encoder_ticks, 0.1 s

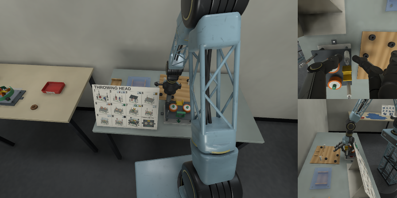R joints -4 32 -6 122 8 24 8, 610 -16 939, 4 0 -100, 96 -29 4, 28, tips 0 -27 176, 30 124 158, 0 25 178, -30 123 158. Torso joints 568. Base. Camera 15 194 1713, 61 -8 -79, -12 -99 0
2005,2409,1976,3440,2138,2323,2137,28,0,-27,176,30,124,158,0,25,178,-30,123,158,568,0,0,2048

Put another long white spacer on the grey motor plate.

2000,2386,1969,3437,2133,2349,2142,29,0,-27,176,30,124,157,0,26,178,-30,125,156,568,0,0,2048
